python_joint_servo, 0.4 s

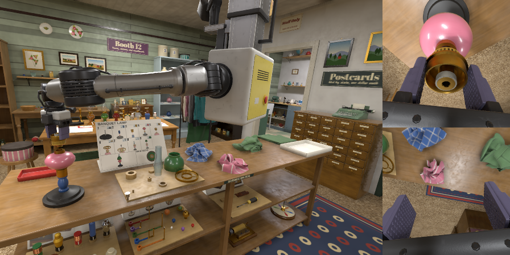R joints 164 76 -135 115 116 -109 37, 351 -434 587, 0 0 -100, 0 -100 0, 94. L joints 76 63 -82 75 85 -84 123, 557 515 286, 0 0 -100, -93 -36 0, 52. Torso joints 499. Base. Camera -319 811 524, 56 -80 -23, -81 -58 6
right.servo_j([2.869, 1.327, -2.354, 2.005, 2.019, -1.909, 0.639])
right.gripper.move(0.094)
left.servo_j([1.329, 1.095, -1.429, 1.310, 1.484, -1.474, 2.155])
left.gripper.move(0.052)
torso.move(0.499)
base.move(0.000, 0.000, 0.000)

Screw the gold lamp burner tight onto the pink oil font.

left.servo_j([1.303, 1.090, -1.430, 1.298, 1.479, -1.447, 2.148])
left.gripper.move(0.041)
